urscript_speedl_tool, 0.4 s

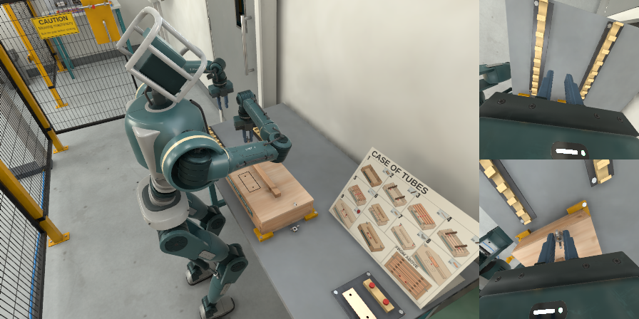R -27 808 1063, -1 100 0, 98 1 19, 17. L -143 752 1272, 0 100 2, 91 -1 42, 23. Base. Camera 941, -5 66 75, 100 8 0

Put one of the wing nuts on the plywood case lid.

speedl(in_tool([-0.035, -0.002, 0.026, -0.02, 0.01, 0.00]), a=5) # right
rq_move(235) # right
speedl(in_tool([0.000, 0.000, 0.000, 0.00, 0.00, 0.00]), a=5) # left
rq_move(201) # left
set_base([0.000, 0.000, 0.000])
